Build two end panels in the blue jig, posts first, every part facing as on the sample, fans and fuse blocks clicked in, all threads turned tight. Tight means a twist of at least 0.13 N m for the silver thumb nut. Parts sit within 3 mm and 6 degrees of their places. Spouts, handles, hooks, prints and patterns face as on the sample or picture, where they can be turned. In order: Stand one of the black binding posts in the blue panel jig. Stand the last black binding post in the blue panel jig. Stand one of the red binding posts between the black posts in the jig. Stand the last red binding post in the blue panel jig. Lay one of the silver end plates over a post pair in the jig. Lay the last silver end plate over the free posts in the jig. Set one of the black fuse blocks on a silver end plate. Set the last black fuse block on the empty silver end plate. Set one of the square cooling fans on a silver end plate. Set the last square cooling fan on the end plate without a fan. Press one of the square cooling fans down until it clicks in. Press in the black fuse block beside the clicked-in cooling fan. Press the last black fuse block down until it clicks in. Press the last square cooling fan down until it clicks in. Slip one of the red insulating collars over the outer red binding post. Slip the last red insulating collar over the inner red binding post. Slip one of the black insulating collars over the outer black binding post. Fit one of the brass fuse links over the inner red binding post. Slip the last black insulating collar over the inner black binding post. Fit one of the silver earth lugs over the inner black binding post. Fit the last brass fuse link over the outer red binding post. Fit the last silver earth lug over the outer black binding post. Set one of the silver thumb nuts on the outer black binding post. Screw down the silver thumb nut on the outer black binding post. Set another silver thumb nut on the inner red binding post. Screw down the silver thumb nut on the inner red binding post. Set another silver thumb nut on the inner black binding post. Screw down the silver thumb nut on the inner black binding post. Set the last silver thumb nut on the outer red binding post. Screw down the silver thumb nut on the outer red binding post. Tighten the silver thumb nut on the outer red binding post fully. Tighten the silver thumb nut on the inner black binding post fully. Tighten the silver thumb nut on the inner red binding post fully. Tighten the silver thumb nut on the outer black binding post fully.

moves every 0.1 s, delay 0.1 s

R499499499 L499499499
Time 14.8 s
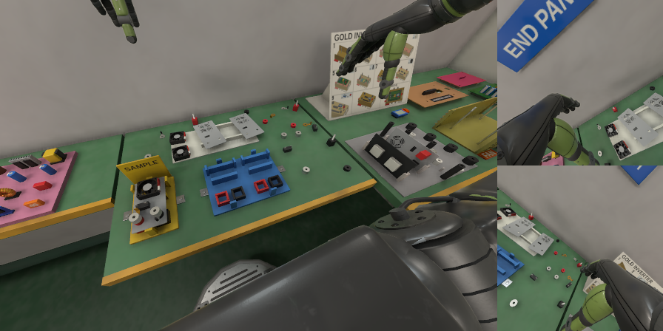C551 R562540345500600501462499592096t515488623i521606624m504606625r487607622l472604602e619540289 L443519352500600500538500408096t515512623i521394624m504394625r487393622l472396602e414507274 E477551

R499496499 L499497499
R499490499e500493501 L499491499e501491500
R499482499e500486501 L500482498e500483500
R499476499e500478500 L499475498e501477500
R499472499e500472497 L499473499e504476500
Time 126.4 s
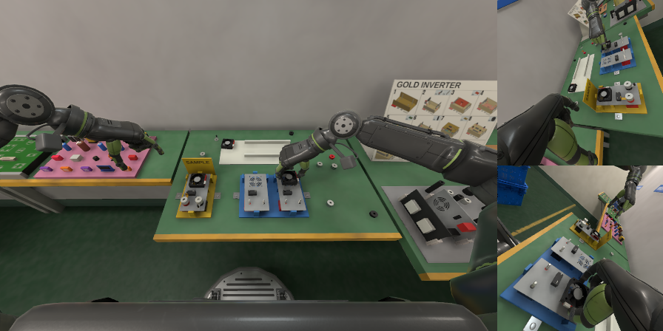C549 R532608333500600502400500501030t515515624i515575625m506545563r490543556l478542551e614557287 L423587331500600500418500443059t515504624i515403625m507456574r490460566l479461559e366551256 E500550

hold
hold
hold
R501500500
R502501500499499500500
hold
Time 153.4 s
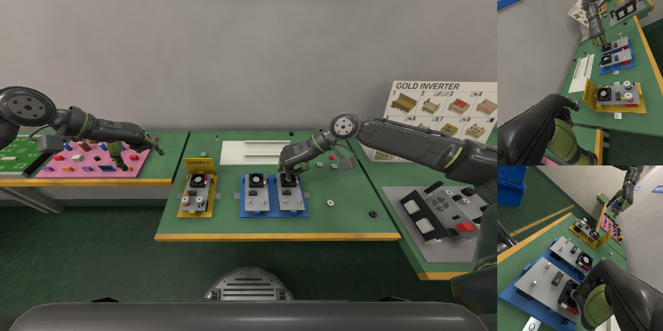C549 R533609334499600502400499501000t521543581i518543623m506544574r490540566l478539560e614556288 L423587332500600500418500443059t515504624i515403625m507456574r490460566l479461559e367551256 E500550

Ri498510503
hold
Ri498511503
R505516499i497512504
R505506499i497513504
R507496501499501499500
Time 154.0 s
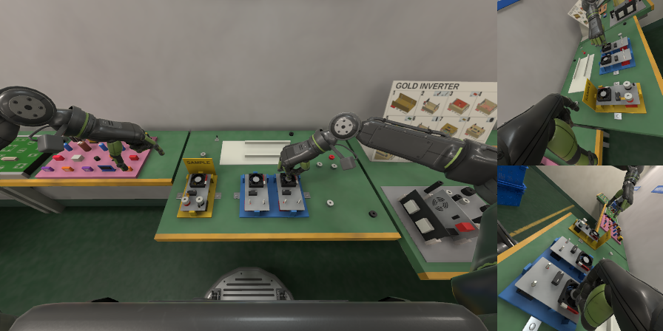C549 R533609334499600502400499501000t521543581i518544623m506544574r490540566l478539560e614556288 L423587332500600500418500443059t515504624i515403625m507456574r490460566l479461559e367551257 E500550

R513488511501508500500
R521482522504516501500i499505501
R529487530505522501500i501495499e513491484
R534495535506526501500i501493498e511495485
R535502537506527502500i501495499e509499487
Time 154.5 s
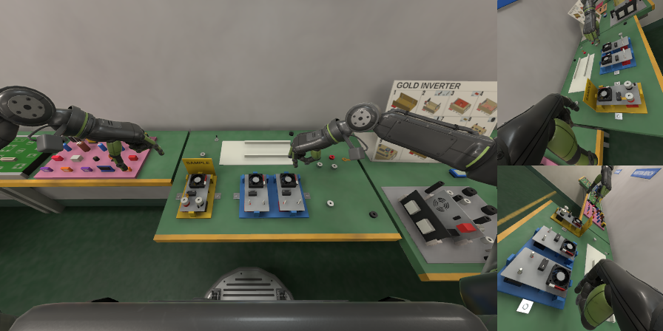C549 R545604346500600507405497532000t521544580i517551625m506544574r490540566l478539560e619552281 L423587331500600500418500443059t515504624i515403625m507456574r490460566l479461559e366551256 E500550

R535503537506527503500i500497499e508500488
R535503537507527503500e505500492
R535504537507527503500
R534504537506527504500i500501500
R534504537506527505500
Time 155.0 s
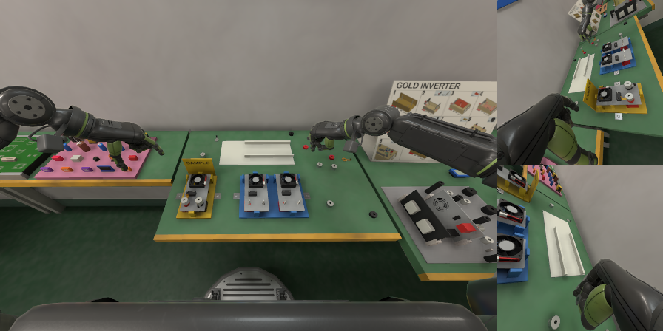C549 R562606364499598517429487569000t521544580i517546624m506544574r490540566l478539560e621553278 L423587331500600500418500443059t515504624i515403625m507456574r490460566l479461559e366551256 E500550

R534504537507527505500
R534504537507527506500i500502501
R534504537506526507500i500502501
R534506537506526507500
R531507535506524507500
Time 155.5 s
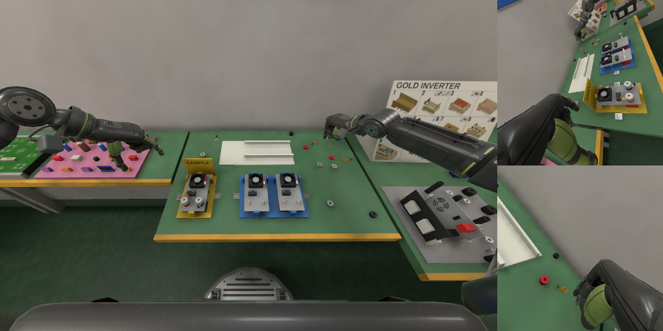C549 R581608385499596528472473592000t521544580i518547624m506544574r490540566l478539560e619556280 L423587331500600500418500443059t515504624i515403625m507456574r490460566l479461559e366551255 E500550

R527509530506521506500
R518510520504515504500e490511511
R510510511502508502500e493507507
R504506504501503501500e496503505
hold
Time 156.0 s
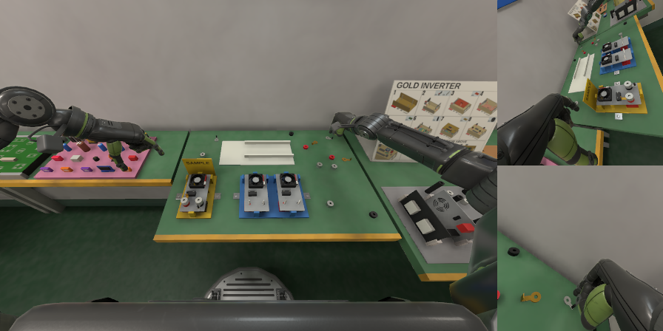C550 R592613396500594534501466594000t521544580i518548625m506544574r490540566l478539560e615561285 L423587331500600500418500443059t515504624i515403625m507456574r490460566l479461559e366551255 E500550

hold
hold
R499500499
hold
R500504500
R501513500
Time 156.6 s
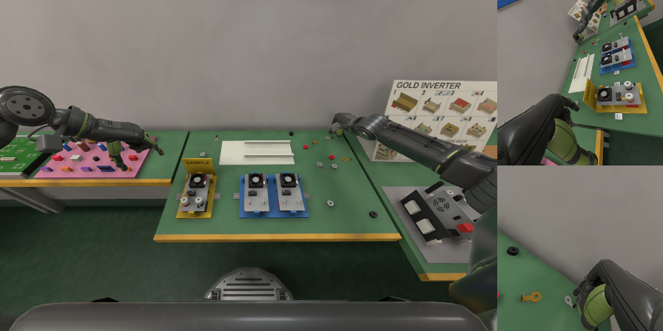C549 R592613396500594535501465594000t521544580i518548625m506544574r490540566l478539560e614562286 L423587331500600500418500443059t515504624i515403625m507456574r490460566l479461559e366551255 E500550

R501518500500501499500
R500515500
R500508500
R500503499
L500499499
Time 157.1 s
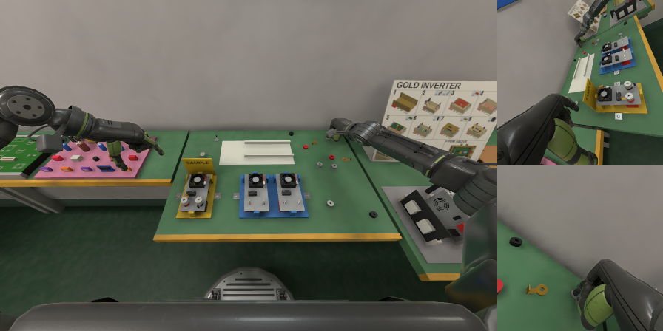C550 R592620397501594535501465594000t521544580i518548625m506544574r490540566l478539560e613565287 L423587331500600500418500443059t515504624i515403625m507456574r490460566l479461559e366551255 E500550

Ri499500500
hold
R499501497
R497501494i500499500
R493501490
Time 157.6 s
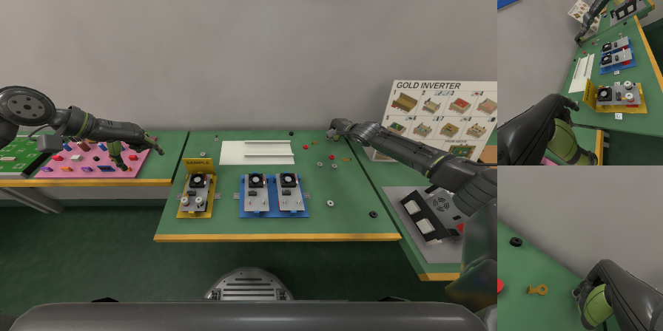C549 R592620397501594535501465594000t521544580i517549625m506544574r490540566l478539560e613565287 L423587331500600500418500443059t515504624i515403625m507456574r490460566l479461559e366551256 E500550

R489500485500500500500
R487500482
R487500481
R487500482i500499500
R487500482
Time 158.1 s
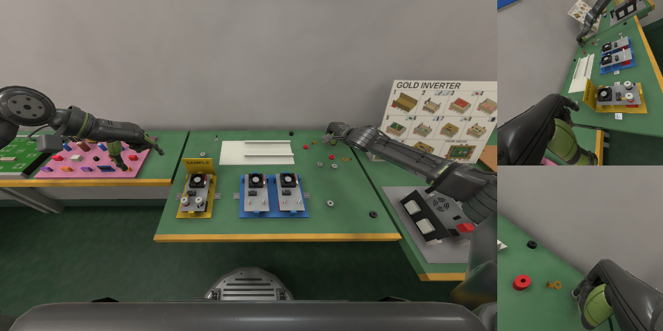C549 R586620390501594535501465594000t521544580i517548625m506544574r490540566l478539560e616567282 L423587331500600500418500443059t515504624i515403625m507456574r490460566l479461559e366551255 E500550

R486500482
R486500482i500499500
R486500482
R487500483
R487500483
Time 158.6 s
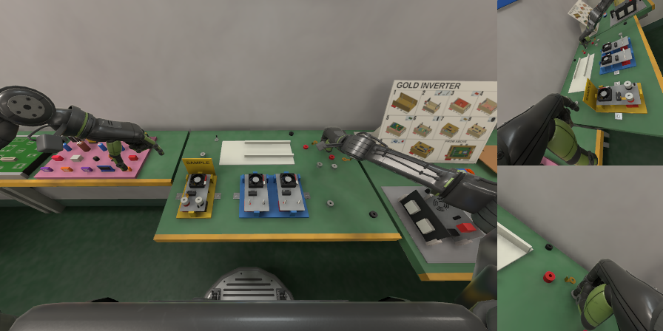C549 R579620381501594535501465594000t521544580i517547624m506544574r490540566l478539560e618569278 L423587331500600500418500443059t515504624i515403625m507456574r490460566l479461559e366551256 E500550

R487500482
R486500482e503498496
R486500483
R487500483
R487500482
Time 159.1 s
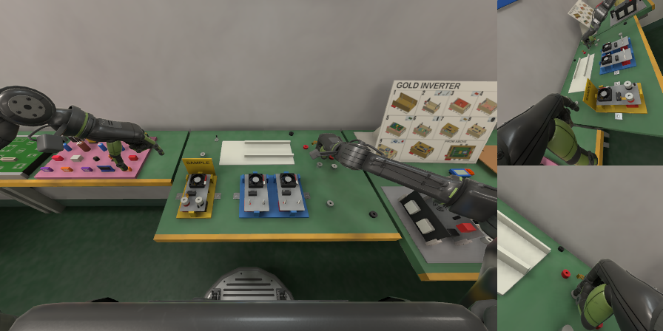C549 R571620372501594535501465594000t521544580i517548624m506544574r490540566l478539560e620569275 L423587332500600500418500443059t515504624i515403625m507456574r490460566l479461559e366551256 E500550

R487500482
R486500483
R487500484
R490500487
R494500491i499500500
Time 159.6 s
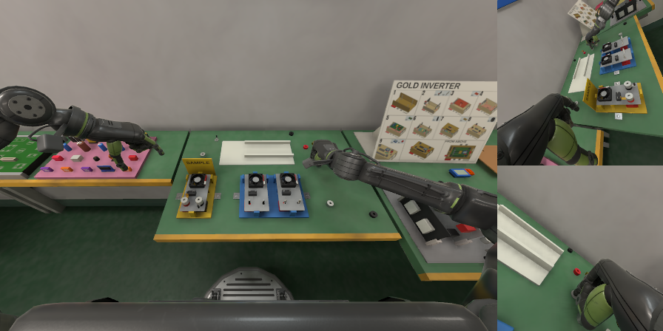C549 R563620363501594535501465594000t521544580i517548624m506544574r490540566l478539560e620571274 L423587331500600500418500443059t515504624i515403625m507456574r490460566l479461559e366551256 E500550

R496500494
R498496496
R499488498i500499500
R500481500
R500481500
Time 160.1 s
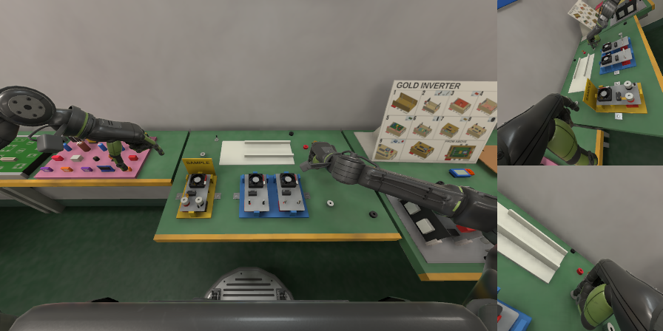C549 R561619361501594535501465594000t521544580i517548624m506544574r490540566l478539560e621570273 L423587331500600500418500443059t515504624i515403625m507456574r490460566l479461559e366551256 E500550

R500487499
hold
R501498499
hold
hold
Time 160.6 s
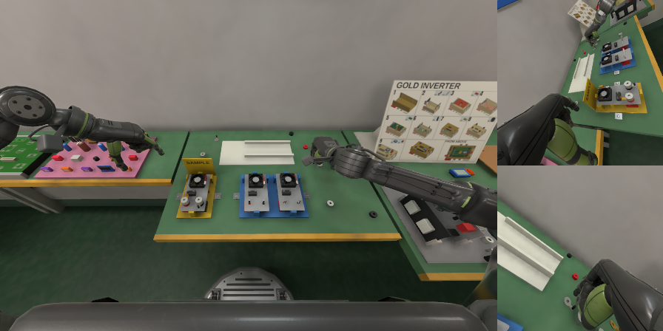C549 R561613361501594535501465594000t521544580i517547624m506544574r490540566l478539560e621568273 L423587331500600500418500443059t515504624i515403625m507456574r490460566l479461559e366551256 E500550

R501494500497500500500
R501489501493500500500
R501482502488500500500
R500478502485500500500e495481515
R499477502484500500500
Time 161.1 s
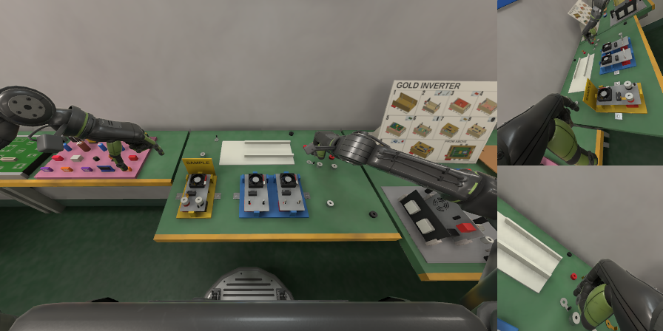C549 R562608361500597523502477597000t521544580i517547624m506544574r490540566l478539560e620565276 L423587331500600500418500443059t515504624i515403625m507456574r490460566l479461559e366551256 E500550

R500478501485500500500
R500483500488500501500
R500488500492500501500
R500495499496499500500
hold
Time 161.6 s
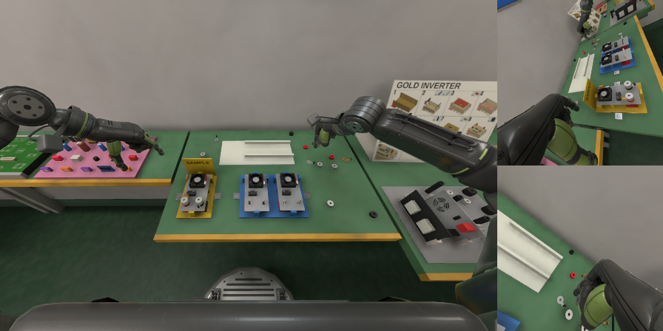C549 R561600361499600501501499600000t521544580i517547624m506544574r490540566l478539560e617558283 L423587331500600500418500443059t515504624i515403625m507456574r490460566l479461559e366551255 E500550

R501499499
hold
Ri500501500
Rt500500508i499509503
Rt498492529i497528505
Rt496467542i498546502
Rt495449534i499547497l501500500
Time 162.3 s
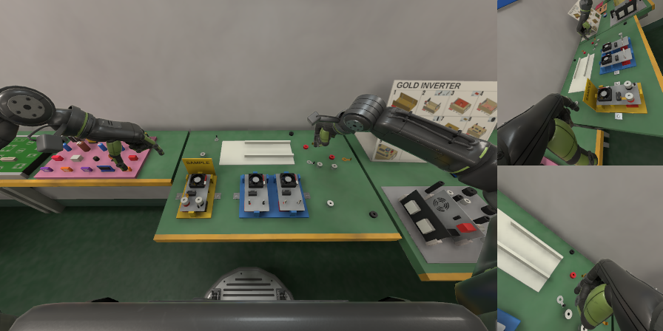C549 R561600361500600501501499600000t521544590i516558627m506544574r490540566l478539560e617558283 L423587331500600500418500443059t515504624i515403625m507456574r490460566l479461559e366551255 E500550

Rt496454516i500532495
Rt498471501
Rt499488498
hold
R501500501t500508501i500495502
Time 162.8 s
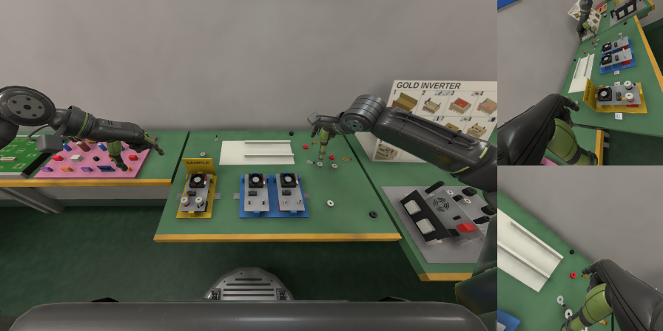C549 R561600361500600501501499600071t515489623i515605624m506544574r490540566l478539560e617558283 L423587331500600500418500443059t515504624i515403625m507456574r490460566l479461559e366551255 E500550

R501504508t500516500i500488501
R501510517t500515498
R502517529t500511493i500488496
R503522538t500511486i500488488
R502524538t501511485i501487483
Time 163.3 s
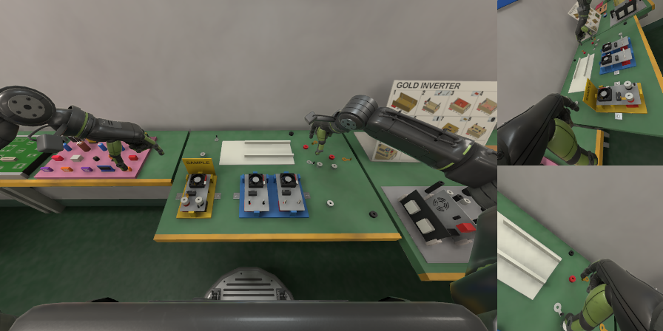C549 R562604368500600500501500600047t515505622i515591625m506544574r490540566l478539560e614560287 L423587331500600500418500443059t515504624i515403625m507456574r490460566l479461559e366551256 E500550

R502523531t501512489i501490487e482506517
R502519519t501511494i501490493e488506510
R501513508t500502500i500501500e494506504
R501507502t500503499i501496498m500500498r500500498l501500498
Ri500496500m500500501r500501500l501500500
